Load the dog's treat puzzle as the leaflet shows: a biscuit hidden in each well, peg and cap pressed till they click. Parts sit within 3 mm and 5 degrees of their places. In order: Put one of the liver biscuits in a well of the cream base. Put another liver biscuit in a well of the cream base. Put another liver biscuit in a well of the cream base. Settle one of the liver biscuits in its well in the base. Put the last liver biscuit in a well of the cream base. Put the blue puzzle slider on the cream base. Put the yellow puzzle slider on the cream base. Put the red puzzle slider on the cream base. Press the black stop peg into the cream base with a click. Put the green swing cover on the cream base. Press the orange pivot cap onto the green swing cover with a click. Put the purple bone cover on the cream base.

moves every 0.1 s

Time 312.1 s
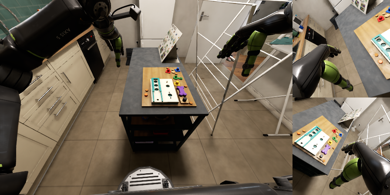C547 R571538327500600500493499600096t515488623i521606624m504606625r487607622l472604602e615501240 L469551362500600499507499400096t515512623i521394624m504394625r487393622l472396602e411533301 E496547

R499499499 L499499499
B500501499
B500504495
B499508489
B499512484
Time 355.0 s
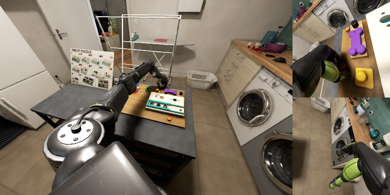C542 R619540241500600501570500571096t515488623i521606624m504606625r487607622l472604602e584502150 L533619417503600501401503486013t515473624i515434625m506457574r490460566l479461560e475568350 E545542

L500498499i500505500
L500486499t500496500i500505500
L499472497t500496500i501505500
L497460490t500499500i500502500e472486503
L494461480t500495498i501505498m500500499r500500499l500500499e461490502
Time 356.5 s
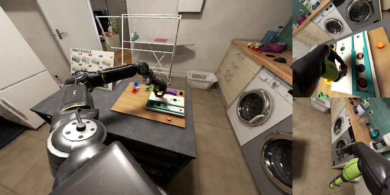C542 R619540241500600500570500571096t515488623i521606624m504606625r487607622l472604602e584502150 L521604368503600501401503486006t515469624i516440625m506456566r490460559l479460553e426561340 E545542

L494511472i501510497m500500497l500499498
L497515487m500499498r499499499
L499510496
hold
Lm500499499r500499499l500499499
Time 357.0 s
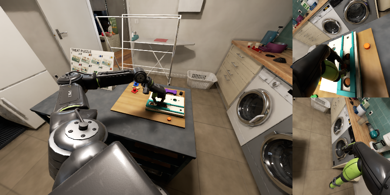C542 R619540241500600500570500571096t515488623i521606624m504606625r487607622l472604602e584502150 L519609360503600500401503486007t515469624i516439625m507456563r490458557l478459551e422560338 E545542

hold
L501500500
L501502500500503500500
L501504500500507501500
L501505500500509501500
L502507500500509500500
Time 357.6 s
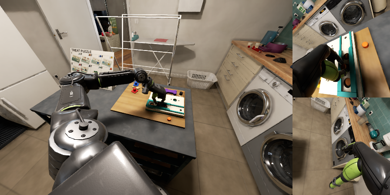C542 R619540241500600501570500571096t515488623i521606624m504606625r487607622l472604602e584502150 L520611361502600500400502494007t515469624i516439625m507455563r490458556l478458551e424561339 E545542

L501508500500507500500
L500507500500504500500t501492498i501508498
L500504499t500497499i500503499
L500502499t500501500i500499500
Lt500503500i500497500
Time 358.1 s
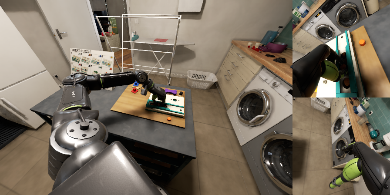C542 R619540241500600501570500571096t515488623i521606624m504606625r487607622l472604602e584502150 L520614361503600499400503501008t515470624i515438625m507455563r490458556l478458551e425562339 E545542

L500498500t500505500i500495500
L501490499498501501500t500507501i500493500m500501505r500500503l500502504
L504482499496503501500t500505501m500501504r500501504l500501503
L509486499492505501500t500502500i500497500m500501508r500502507l501502506
L512495498487508502500m500501507r500500504
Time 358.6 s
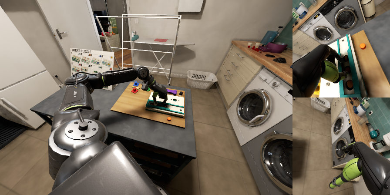C542 R619540241500600501570499571096t515488623i521606624m504606625r487607622l472604602e584502150 L522609360501600493400502505018t515476625i515431625m507456567r490459560l478460554e428563341 E545542

L514500498484509502500t500499500m500500506r500500504l500500503e530509513
L515501498484509502500m500500502r500500502l500500502e531508512
L514501497485509503500m500500502r500500502l500500502
L513501496486509503500r500500502l501501502
L510500497488507502500r500500502
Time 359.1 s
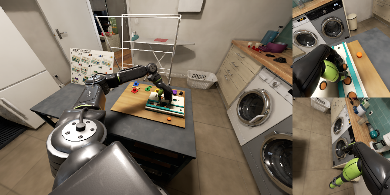C542 R619540241500600500570500571096t515488623i521606624m504606625r487607622l472604602e584502150 L529609358493593465402501522017t515475625i515431625m507457574r490459565l478461559e445568347 E545542

L507500498492505501500r500501501
L503500499
L501500499499500500500
hold
L499499499500500500500
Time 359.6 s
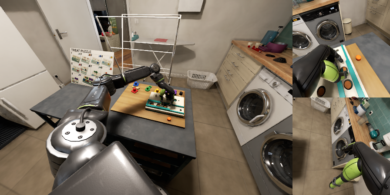C542 R619540241500600500570500571096t515488623i521606624m504606625r487607622l472604602e584502150 L531609358491590458403502526017t515475625i515431625m507457574r490460566l479461559e450570348 E545542

L499499499501501500500t500499500
L499501499502505499500t500494499i500505499m500500499r500500499
L500503498504509498500t500498500i500503500m499500500r500500501
L500504498505511498500t500496499i500504499r500500499
L499505498506511498500t500501500i500498500r500500501
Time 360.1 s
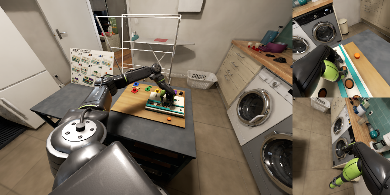C542 R619540241500600500570500571096t515488623i521606624m504606625r487607622l472604602e584502150 L531611357489593464407503537012t515472624i516434625m506457574r490460566l479461559e452570348 E545542

L499506498504507499500i499500500
L499507498
L499506499
hold
L500503499
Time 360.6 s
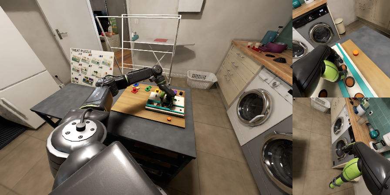C542 R619540241500600501570500571096t515488623i521606624m504606625r487607622l472604602e584502150 L530613358488594468410502543012t516472624i515433625m506457574r490460566l479461559e453571349 E545542

Lt499497500i500504500
hold
Li500505500
Lt499496500i501505500
Lt499496500i501505500
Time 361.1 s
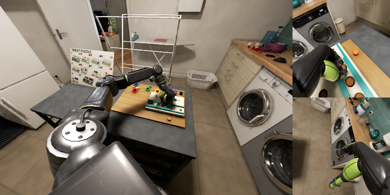C542 R619540241500600501570500571096t515488623i521606624m504606625r487607622l472604602e584502150 L530613358487594468410502543009t516471624i515438625m506457574r490460566l479461559e453571349 E545542

Lt499496500i501505500
Lt499501500i500505500
Lt499501500i500505500
Lt499499500i500502500
Lt499494499i500503499m500500499r500500499
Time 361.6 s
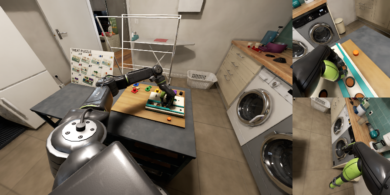C542 R619540241500600501570500571096t515488623i521606624m504606625r487607622l472604602e584502150 L530613358487594468410502543005t516471625i516445626m506457574r490460566l479461559e453571349 E545542

Lt500491498i501505498m501500497r500500497l500500497
hold
Lt499493498i501504498m500500497r500500497l501500497
Lt499495499m500500497r500500497l501499498
Lm500500497r500500497l501499498
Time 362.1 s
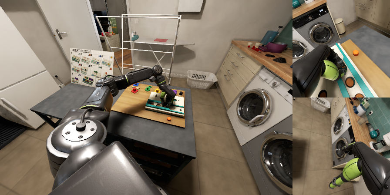C542 R619540241500600501570500571096t515488623i521606624m504606625r487607622l472604602e584502150 L530614357487594468410502543000t517466623i517448624m506457570r490460562l479461556e453571348 E545542

L499502500500500500500m500500497r500500497l500500498
L499501500t499496499m500500497r500500497l500500498
L499499499
L499496499500500500500m500499497r500499498l500499499
L500493500
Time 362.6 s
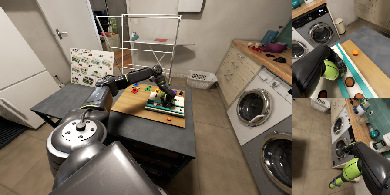C542 R619540241500600501570500571096t515488623i521606624m504606625r487607622l472604602e584502150 L530613357487594468410502543000t516464623i517449624m506456566r490460559l479460553e453571348 E545542

L500491500t500497499l500499499
L500491499i500501500r499499499l500499499
L499492499r499499499
Lt499499501i499498502m500501510r500501508l500502507
Li499499502
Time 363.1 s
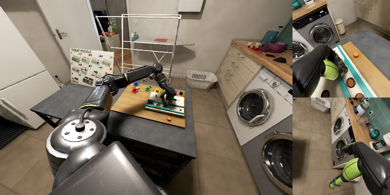C542 R619540241500600500570500571096t515488623i521606624m504606625r487607622l472604602e584502150 L530610357488594468410503543000t516463623i517449624m506456566r490459559l478459553e452570349 E545542

Lt499499501
Lt500497501i500502500
Lt500496501
Lt500496500
Lt500497499i500504499
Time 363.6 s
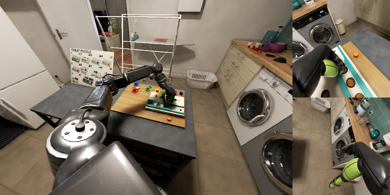C542 R619540241500600500570500571096t515488623i521606624m504606625r487607622l472604602e584502150 L530610357487594468410503543000t515460625i517448626m506457574r490460566l478461559e453570349 E545542

Lt501495498i501506498m500500498r500500498l501500499
Lm500500497l501500498
Lt500497499i500501500
Lt500510502i499485503
Lt500524503i497465503m500500501
Lt500540501i498454499m500500502r500500501l500500501
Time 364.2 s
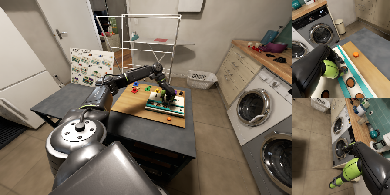C542 R619540241500600500570500571096t515488623i521606624m504606625r487607622l472604602e584502150 L530610357487594468410503543018t515474627i515427629m506456572r490460564l479461557e453570349 E545542

Lt501538498i500459495m500500503r500500502
Lt501528496i501476495l500500502
Lt500518496m500500501
hold
hold
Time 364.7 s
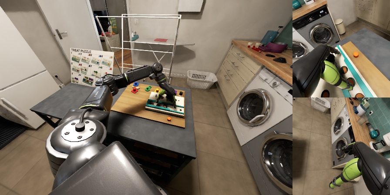C542 R619540241500600500570500571096t515488623i521606624m504606625r487607622l472604602e584502150 L530610357487594468410503543072t515512623i515394624m506457575r490460566l479461559e453570349 E545542

hold
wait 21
L499500499504500499500t500484501i500516500
L498500498508501497500t500483499i500518498
L497501497511501495500t500484497i500515495
L496502497513501494500t500489491i501514483
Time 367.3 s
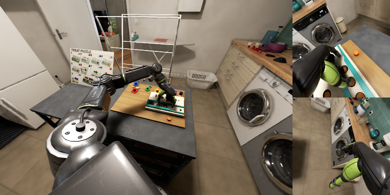C542 R619540241500600500570500571096t515488623i521606624m504606625r487607622l472604602e584502150 L530610357490596475410502544049t515498623i515411623m506457575r490460566l479461559e448570348 E545542

L496503497514501494500t501488485i501511486
L497502497514502495500t501489486i501510489
L498501497511501496500t501489491i500503497
L499501498507500497500t500497497i501505500
L499500499503500498500t500496499i500501500
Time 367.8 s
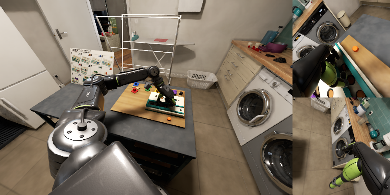C542 R619540241500600501570500571096t515488623i521606624m504606625r487607622l472604602e584502150 L529612357498600498411499546025t516481607i516425607m506457575r490460566l479461559e440568346 E545542

Lt500499499i500502499m500500499r500500499l500500499
Lt500497500i500502500m499500500r499500500l500499500
Lt500501500i500503500m500500499l500500499
Lt500499499i501504499m500500497r500499498l500499498
Lt500500499i500501500m501500500r500500501l500500501
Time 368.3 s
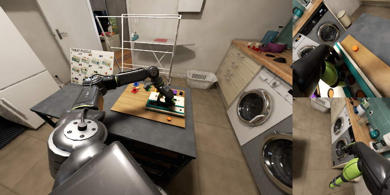C542 R619540241500600501570500571096t515488623i521606624m504606625r487607622l472604602e584502150 L529612357499600500411500546020t516479606i517430607m506456572r490460565l478460558e440568346 E545542

Lt500498500i500499500m500500501
Ll500500501
hold
L499499499l501500500
hold
L499500499501500500500
hold
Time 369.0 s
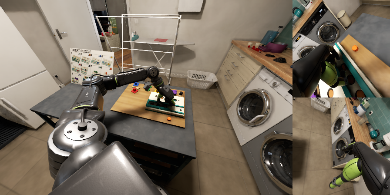C542 R619540241500600501570500571096t515488623i521606624m504606625r487607622l472604602e584502150 L529613357500600500411500546019t516477606i517429607m506456574r490460567l479461560e440568346 E545542

hold
L501505501500497500500
L503510502500494500500
L503511502500495500500
L502509501500497500500
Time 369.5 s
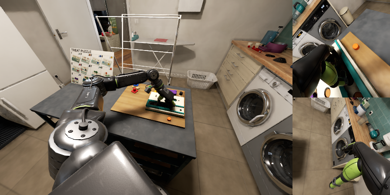C542 R619540241500600501570500571096t515488623i521606624m504606625r487607622l472604602e584502150 L530616357499600500409499541019t516477606i517429607m506456574r490460567l479461560e440569345 E545542

L500507500
L500506499
hold
L499501500
Lt501495500i500504501
hold
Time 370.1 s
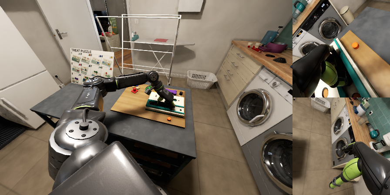C542 R619540241500600501570500571096t515488623i521606624m504606625r487607622l472604602e584502150 L530619358499600500408500539019t516477606i517429607m506456574r490460567l479461560e440570345 E545542

hold
Li500504501
Li500504500
Lt500499500i500504500
Lt500497500i500504500
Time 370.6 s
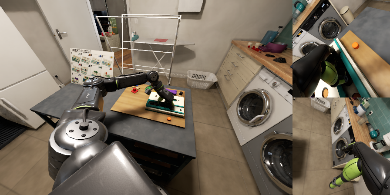C542 R619540241500600501570500571096t515488623i521606624m504606625r487607622l472604602e584502150 L530619358500600500408500539011t517472606i518436607m506457574r490460567l479461560e440570345 E545542

Li500504501
Lt500496500i500504501
Li500504501
Lt500500499i500501500r500500499
Lt501498498i501503498m500500498r500500497l500500498
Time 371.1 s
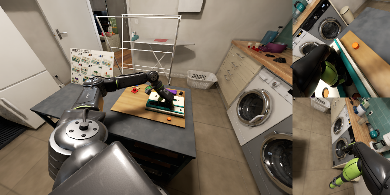C542 R619540241500600501570500571096t515488623i521606624m504606625r487607622l472604602e584502150 L530618358500600500408500539007t517469607i518439608m506457574r490460567l479461560e440570345 E545542

Lt501497498m500500497
Lt501496499i501504499m500500497r500500497l500500497
L499501499m500500497r500500497
L500498499t500497499m500500497r500500497l501500498
L499495499m500500497r500500497l501499498
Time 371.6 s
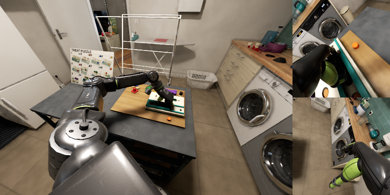C542 R619540241500600501570500571096t515488623i521606624m504606625r487607622l472604602e584502150 L530618358499600500408499539006t518469607i518439608m506456570r490460562l479460556e440570345 E545542

L500492499i500504498m500500497r500500497l501499498
L500490499
L500490499m500500497r500499498l500500498
L499491500
hold
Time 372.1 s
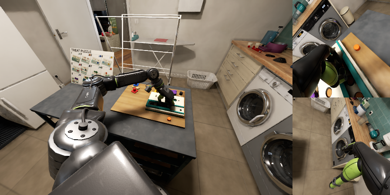C542 R619540241500600501570500571096t515488623i521606624m504606625r487607622l472604602e584502150 L530614357499600500408499539007t518469607i518439608m506456565r490460559l479460553e440569345 E545542

L500497500
Lm500499499r500499499l500499499
hold
L500498499
L500493499
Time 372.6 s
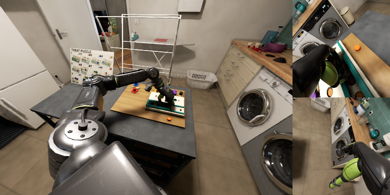C542 R619540241500600500570500571096t515488623i521606624m504606625r487607622l472604602e584502150 L530613358499600500408499539007t518469607i518439608m506455564r490459558l478459552e440569345 E545542

L500487500501499500500
L501488503505499498500
L502492505510499496500
L503496508514498495500
L504499509516498494500t500497499i500503499r500499499
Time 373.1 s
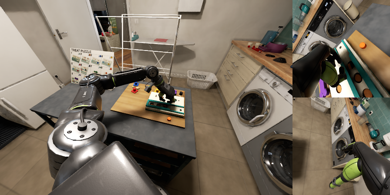C542 R619540241500600500570500571096t515488623i521606624m504606625r487607622l472604602e584502150 L531609361504599514407498537003t518466605i519442606m506455564r490459558l478459552e437567345 E545542

L505500509517498494500i500502500
L504500510517498494500t500497501i500503502m500501510r500501509l501502508e491495497
L505500510517498493500t500497501i500503502r500502509
L505500510518499493500i500503501
L504501508516499494500t500497501i501504500l500500502
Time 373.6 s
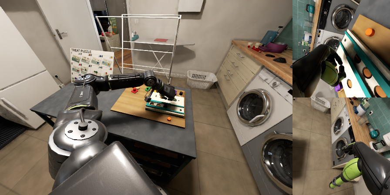C542 R619540241500600501570500571096t515488623i521606624m504606625r487607622l472604602e584502150 L534610367514589544406498534000t518463606i519446608m506457573r490460566l479461560e433566343 E545542

L502500504t500497500
Lt499496500
Lt500496500
L500499499498500501500t499511500i498487500
L499499498494500502500t499516500i498484499
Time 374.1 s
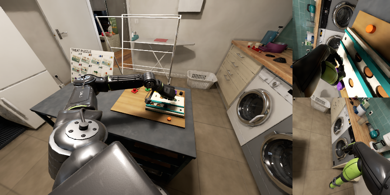C542 R619540241500600501570500571096t515488623i521606624m504606625r487607622l472604602e584502150 L535610369515586549406498533000t517464607i519442608m506456574r490460566l479461560e432566343 E545542

L499499497490499503500i498483499
L498499496486499504500t500510501
L498498495484499505500t500504500i499496500
L498498495484499505500
L498499495484499505500
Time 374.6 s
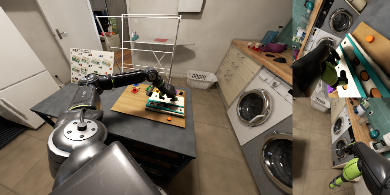C542 R619540241500600501570500571096t515488623i521606624m504606625r487607622l472604602e584502150 L533610365507597524405499531019t517477607i517429608m506456574r490460566l479461560e436566345 E545542

L499500494484499505500
L498500494484499505500
L498500495484499505500
L498499495483499505500
L498499495483499505500
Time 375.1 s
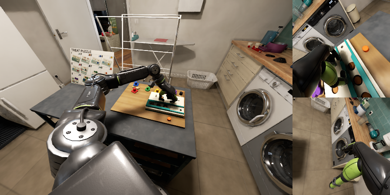C542 R619540241500600501570500571096t515488623i521606624m504606625r487607622l472604602e584502150 L532610362498600493404500530019t517477607i517429608m506456574r490460566l479461560e442568347 E545542

L498500495484499505500
L498501494484499505500
L498502494484499505500
L498503495485499505500
L498506496488499504500
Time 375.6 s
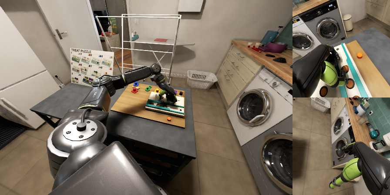C542 R619540241500600501570500571096t515488623i521606624m504606625r487607622l472604602e584502150 L531611358490593465404500528019t517477607i517429608m506456574r490460566l479461560e449571348 E545542

L499509497492500503500
L499508498495500502500
hold
hold
hold
hold
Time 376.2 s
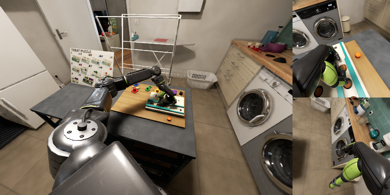C542 R619540241500600500570500571096t515488623i521606624m504606625r487607622l472604602e584502150 L531614357488590459404499528019t517477607i517429608m506456574r490460566l479461560e451573348 E545542

L499502498503498499500
L499506497504496499500
L498507498504496499500
L498506498503497499500
L499505499e496497500
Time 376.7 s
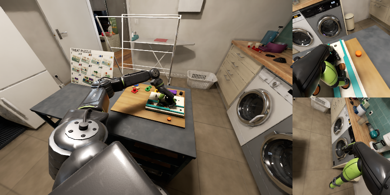C542 R619540241500600500570500571096t515488623i521606624m504606625r487607622l472604602e584502150 L530617357491593463403499523019t517477607i517429608m506456574r490460566l479461560e447573347 E545542

L500505499
L500502500
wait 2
Lt501495500i501505500
hold
Li501505500
